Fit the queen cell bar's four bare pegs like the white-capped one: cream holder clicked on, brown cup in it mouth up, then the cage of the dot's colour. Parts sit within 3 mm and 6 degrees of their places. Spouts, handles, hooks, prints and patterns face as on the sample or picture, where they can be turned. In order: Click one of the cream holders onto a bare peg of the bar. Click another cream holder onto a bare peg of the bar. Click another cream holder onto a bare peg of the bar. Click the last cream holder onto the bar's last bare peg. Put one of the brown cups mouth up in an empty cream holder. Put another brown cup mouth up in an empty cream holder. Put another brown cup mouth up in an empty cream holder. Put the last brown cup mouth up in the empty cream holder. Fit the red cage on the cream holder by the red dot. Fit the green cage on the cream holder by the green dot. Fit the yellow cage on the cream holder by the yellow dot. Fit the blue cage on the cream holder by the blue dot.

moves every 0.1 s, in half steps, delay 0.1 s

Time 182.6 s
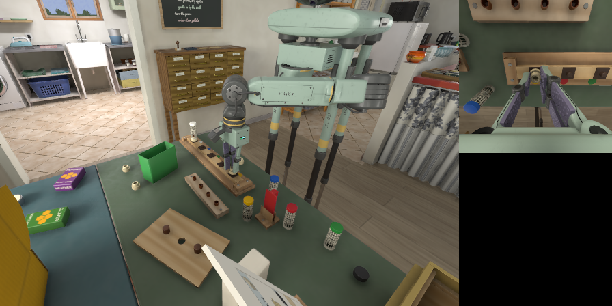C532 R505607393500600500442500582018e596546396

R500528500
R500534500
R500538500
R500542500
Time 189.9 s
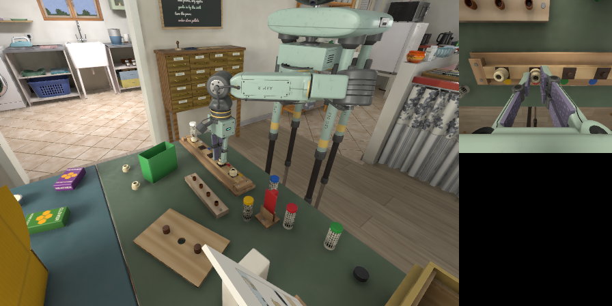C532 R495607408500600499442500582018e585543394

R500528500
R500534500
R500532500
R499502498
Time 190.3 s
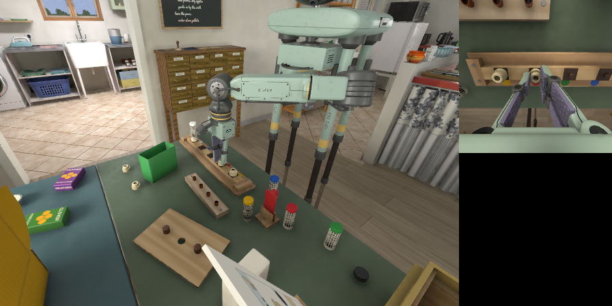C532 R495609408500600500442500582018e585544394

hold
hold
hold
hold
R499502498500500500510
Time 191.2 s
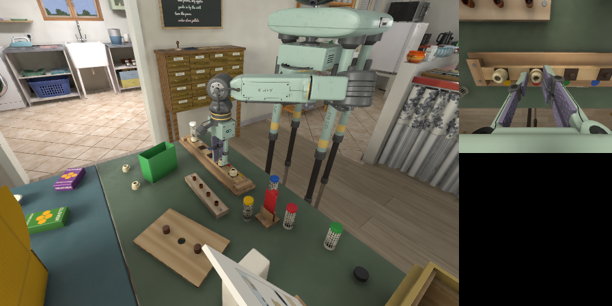C532 R495609408500600500442500582027e585544394

R500488500
R497476499
R489460497
R473448491
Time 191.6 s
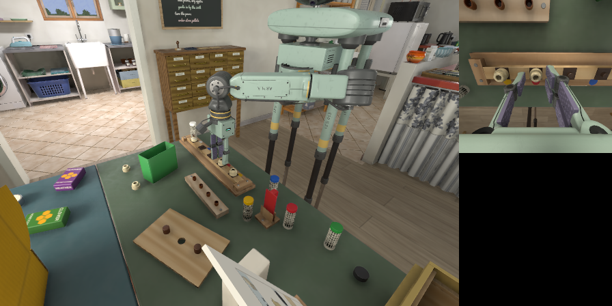C532 R495606408500600500442500582038e585543394

R445446481500498500500
R418454472
R404468466500496500500
R399478464
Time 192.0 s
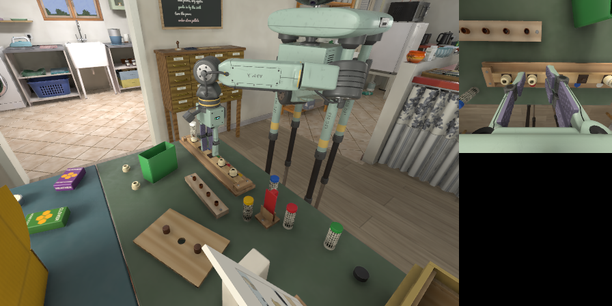C532 R485596404500600500442500581038e575539395

R399486464498496501500
R396488464498496501500
R396490464498494501500
R396488464
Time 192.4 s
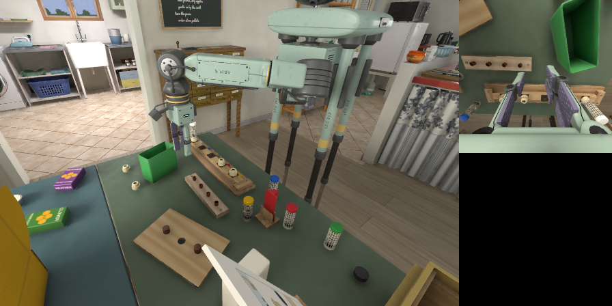C532 R463592397501600501439500580038e553539396

R398488463498496501500
R398490463498496501500
R406498465496496502500
R414502468
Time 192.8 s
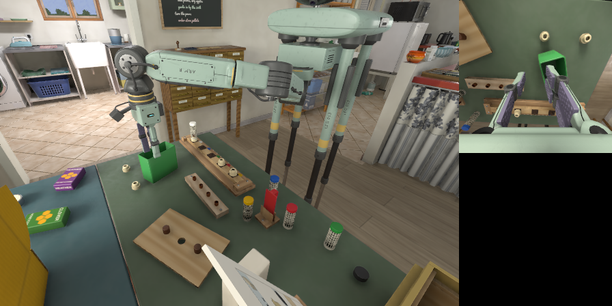C532 R442589389501600501437500578038e529542404

R434532476498498501500
R456572484498498501500
R477590490
R492582493
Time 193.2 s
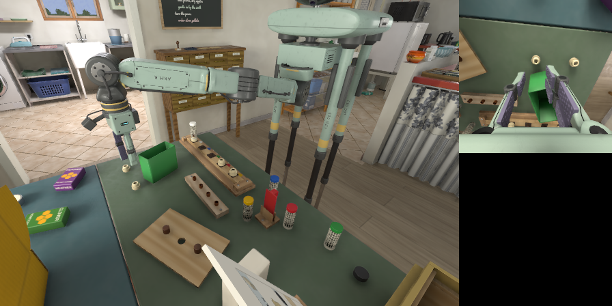C532 R427596384501600501436500577038e511548415

R498562496
R499538498
R500518500
R502508499
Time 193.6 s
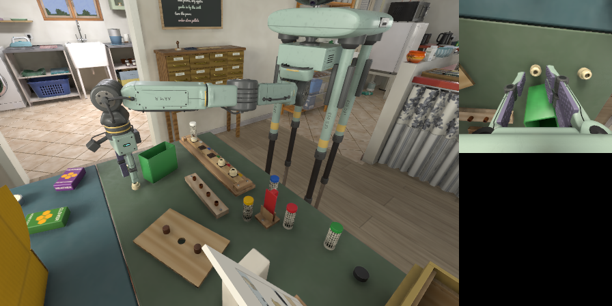C532 R426609384500600500436500576038e512554413

hold
hold
hold
R500510500
R501518502
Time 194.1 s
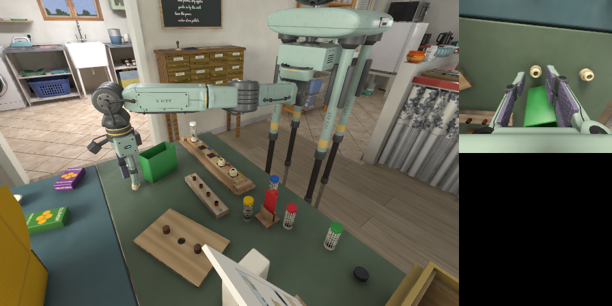C532 R426610383500600500435500576038e512555412

R502526499
R502524499
R500518500
R498512501
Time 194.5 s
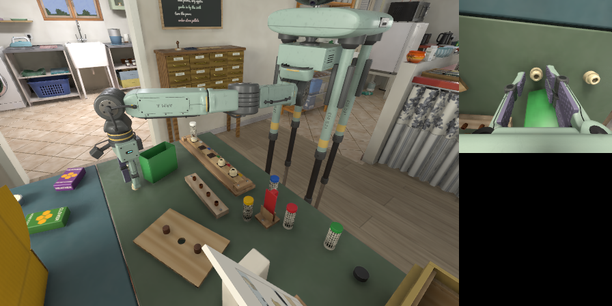C532 R427615383500600500435500576038e513557411

hold
hold
R500500500500500500472
hold
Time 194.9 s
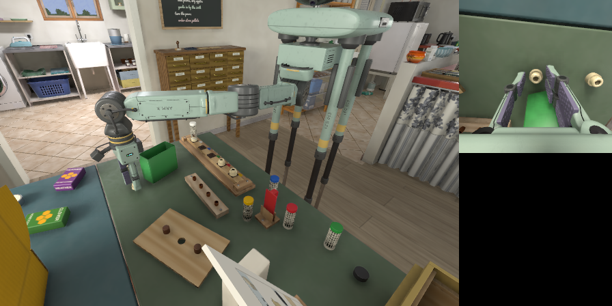C532 R427616383500600500435500576038e513558411

hold
hold
hold
hold
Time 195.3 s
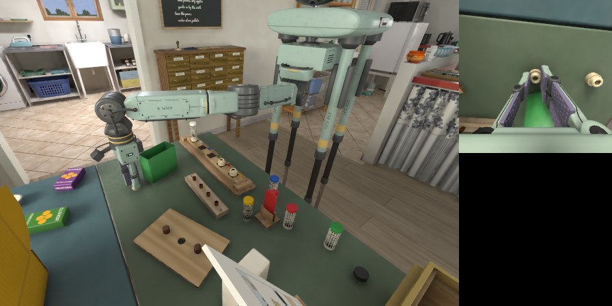C532 R427616383500600500435500576019e513558411

hold
hold
R500498500
R500488500
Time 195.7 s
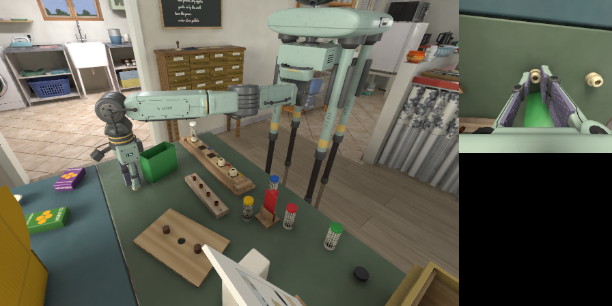C532 R427616383500600500435500576018e513558411

R500476500
R501454502
R501434502
R503410501
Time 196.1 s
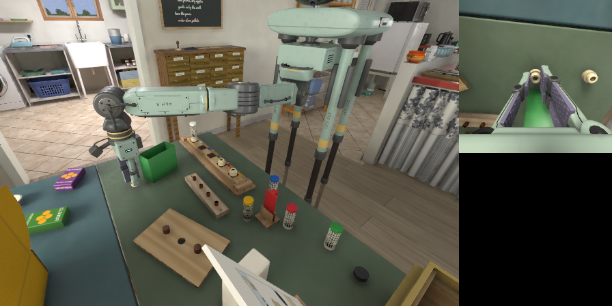C532 R427611384500600500435500576018e512555412

R509400504
R530410518
R552430536500502500500
R574462547500504500500
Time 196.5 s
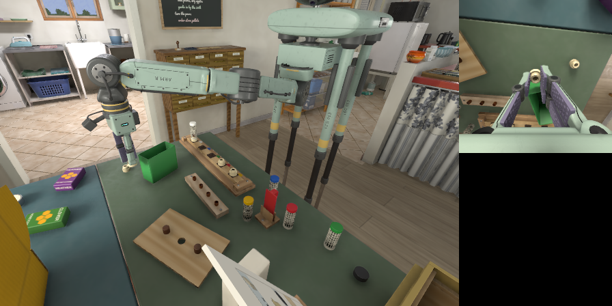C532 R429592385500600500436500576018e514546413

R588488558502504499500
R596504563504504498500
R598504564504504498500
R596502563502504499500
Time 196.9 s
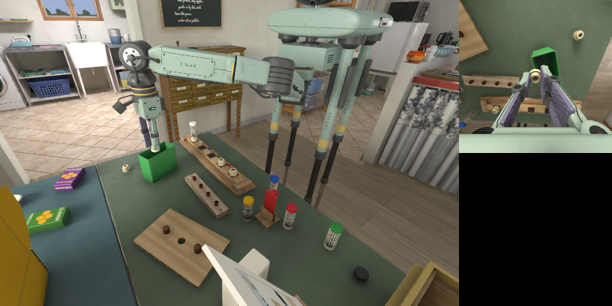C532 R446587397499600499438501578018e536538402

R596504563502504499500
R596506563504506498500
R595512562e578514480
R589526560504504498500e569538476
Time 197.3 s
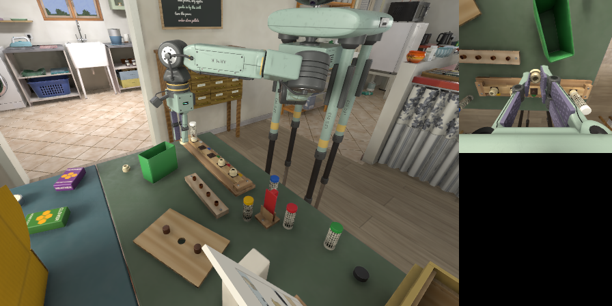C532 R469588411499600499441500581018e560535397

R583542556e561542480
R561554540501502497500
R538560526
R520552512502500499500
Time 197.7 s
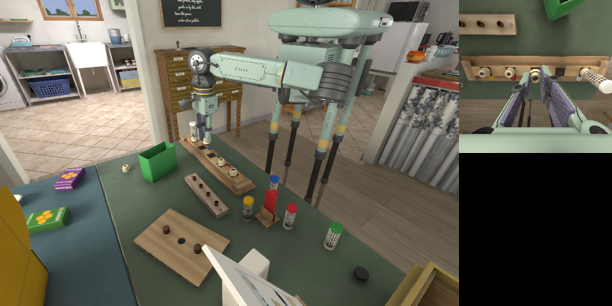C532 R483595421500600499442500582018e569541394

R507534505
R503516501
hold
R500500500
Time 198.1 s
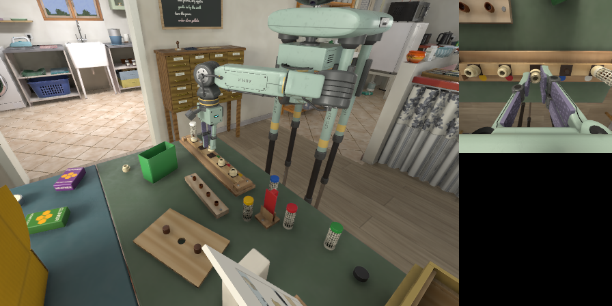C532 R485603422500600500442500582018e571544393

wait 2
R498510501
R497518499
R499522498
R500520500
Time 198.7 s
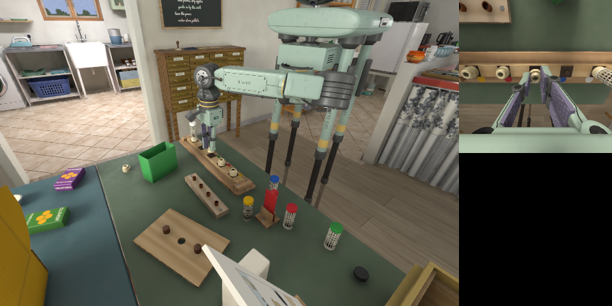C532 R485605422500600500442500582018e570546392

R500518500
R500516500
R500522500
R500528500
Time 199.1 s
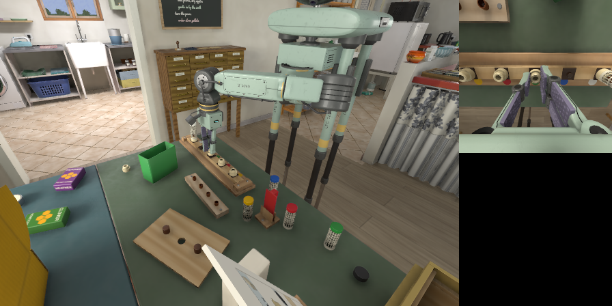C532 R485607422500600500442500582018e570546392

R500534500
R500540500
R500542500
hold
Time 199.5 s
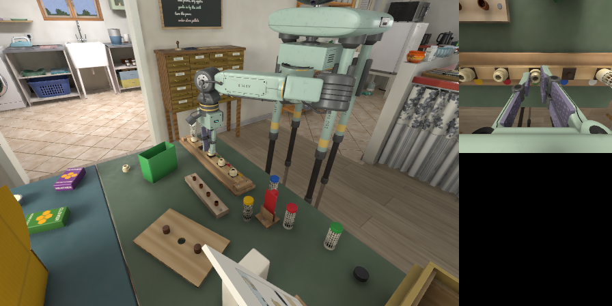C532 R485607422500600499442500582018e570546392

R500528500
R499510498
R500500500
hold
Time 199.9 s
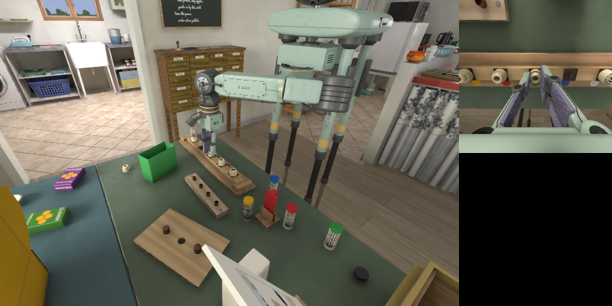C532 R485609422500600500442500582018e571547392

hold
R500500500500500500510
hold
hold
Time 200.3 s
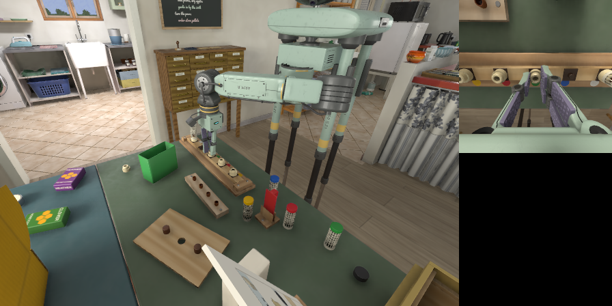C532 R485609422500600500442500582021e571547392

hold
R500494500500500500510
R500484500
R495468498
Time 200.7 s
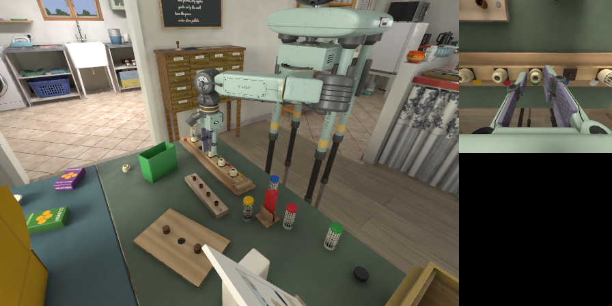C532 R485608422500600500442500582035e571546392

R489450497
R470438495
R445436490
R420448485
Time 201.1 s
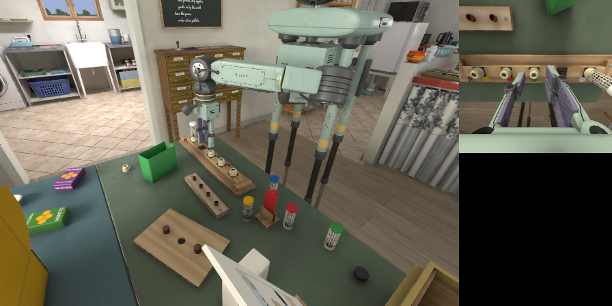C532 R481597421500600500442500582038e568542393

R402468481
R394484478
R394494478
R392498479
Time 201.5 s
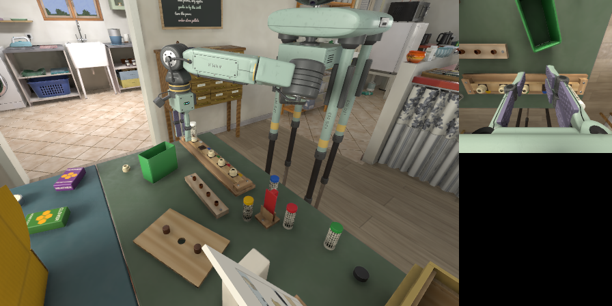C532 R458590417501600500442500582038e546539398

R392502477
R392502477
R392502477
R390506478
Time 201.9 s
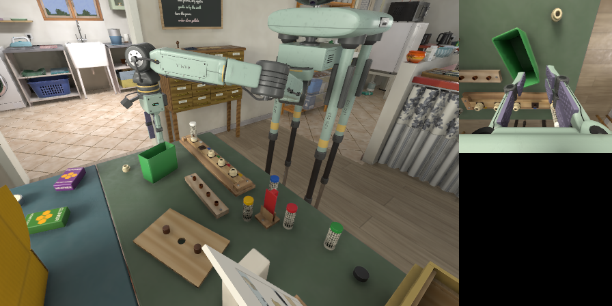C532 R438590413501600501442500582038e530541404

R392514477
R401534479
R414556481
R436572486
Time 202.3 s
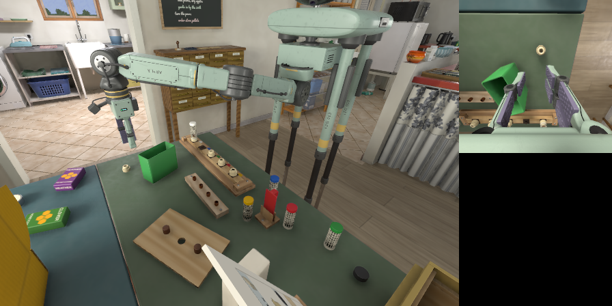C532 R417594409501600501442500582038e507546419

R461572491
R480562492
R493544495
R496526497
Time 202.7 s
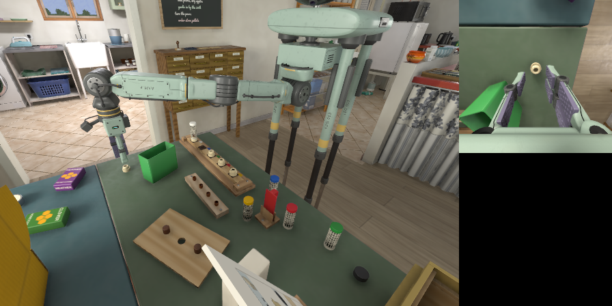C532 R410608407500600500442500582038e497555429

hold
R500502500
R500502500
hold
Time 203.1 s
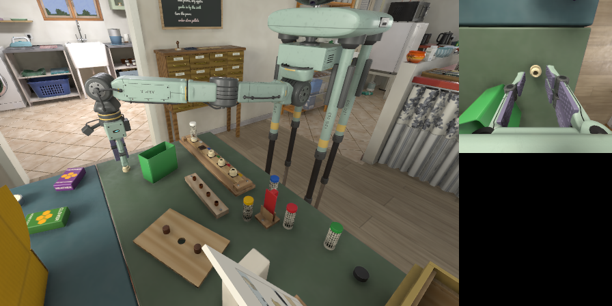C532 R409610407500600500442500582038e497557428

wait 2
R500510500
R500518500
R500524500502500499500
R500524500
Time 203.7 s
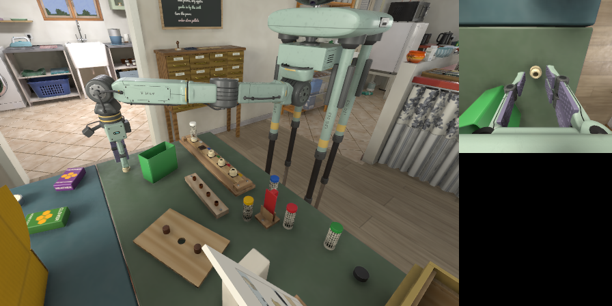C532 R409612407500600500442500582038e497558428

R500520500
R500512500
hold
hold
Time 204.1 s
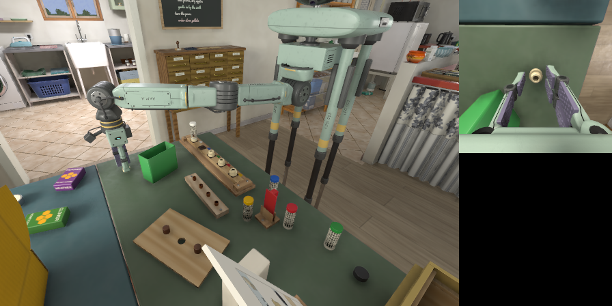C532 R409616407500600500442500582038e497560428

R500500500500500500472
hold
hold
hold
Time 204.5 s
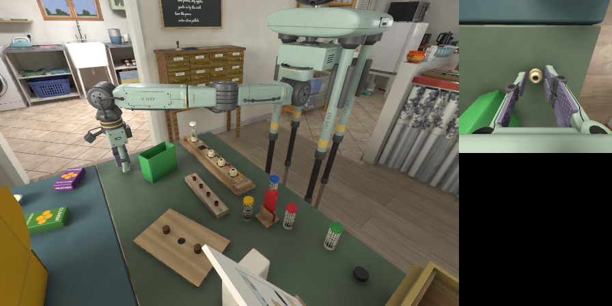C532 R409616407500600500442500582027e497560428

hold
hold
hold
hold
